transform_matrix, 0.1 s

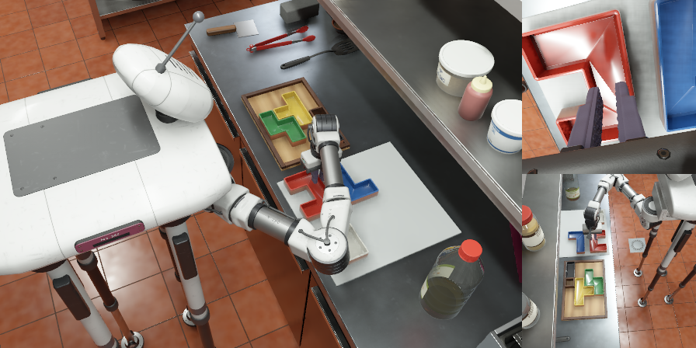R 576 13 79, -1 -1 -100, 100 2 -1, 14. Base. Camera 41 -814 1352, 24 56 -79, 92 -40 -1
matrix: -0.017 1.000 -0.007 0.576 1.000 0.017 -0.008 0.013 -0.008 -0.007 -1.000 0.079; gripper: 0.014
base: 0.000 0.000 0.000

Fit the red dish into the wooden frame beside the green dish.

matrix: -0.017 1.000 -0.002 0.576 1.000 0.017 -0.008 0.009 -0.008 -0.002 -1.000 0.073
